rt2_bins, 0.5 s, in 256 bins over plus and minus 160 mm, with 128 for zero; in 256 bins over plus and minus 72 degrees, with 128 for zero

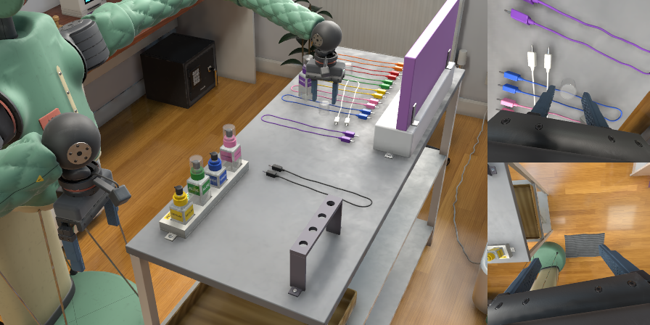R 523 -443 287, 0 0 -100, 0 -100 0, 110. L 711 553 54, 0 -1 -100, -100 4 0, 51. Base. Camera 1051 -1091 998, -29 76 -58, 95 32 -4

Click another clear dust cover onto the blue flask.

0 128 128 128 128 128 128 0 130 127 109 129 127 127 199 128 128 128
